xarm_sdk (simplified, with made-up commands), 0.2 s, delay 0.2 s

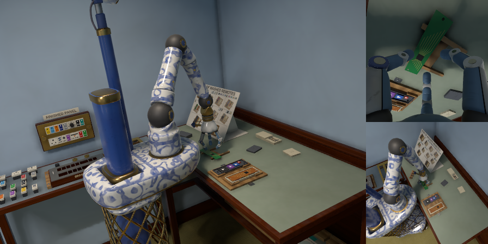R 378 101 54, 1 0 -100, 100 -5 1, 54, tips 0 -35 146, 31 18 147, -30 17 147. Base. Camera -516 -1142 760, 48 81 -34, 83 -55 -13
arm.set_servo_cartesian([377.8, 100.7, 54.2, 179.2, 0.1, 87.3])
arm.set_gripper_position(325)
arm.move_thumb(0.0, -35.1, 146.4)
arm.move_index(30.8, 18.0, 146.6)
arm.move_middle(-30.2, 17.3, 146.6)
base.move(0.0, 0.0, 0.0)

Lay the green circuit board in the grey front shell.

arm.set_servo_cartesian([380.3, 100.1, 22.1, 178.7, -0.3, 87.2])
arm.set_gripper_position(323)
arm.move_thumb(0.0, -35.2, 146.4)
arm.move_index(30.9, 18.1, 146.5)
arm.move_middle(-30.3, 17.3, 146.5)
base.move(0.2, -0.1, 0.0)
